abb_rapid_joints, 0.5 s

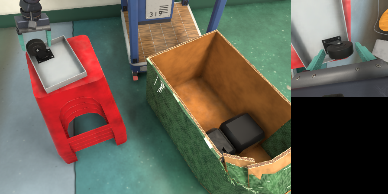R joints 59 53 5 106 0 5 -79, 574 -680 678, 21 -19 -96, 36 -90 26, 88. Camera 1332 -374 1389, -53 10 -84, 17 99 2
MoveAbsJ [59.0,52.8,4.9,106.3,-0.1,5.0,-79.4], vmax, fine, tool0;
g_MoveTo 88.1;

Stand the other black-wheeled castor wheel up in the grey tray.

MoveAbsJ [51.5,47.3,3.9,115.4,6.7,1.1,-69.5], vmax, fine, tool0;
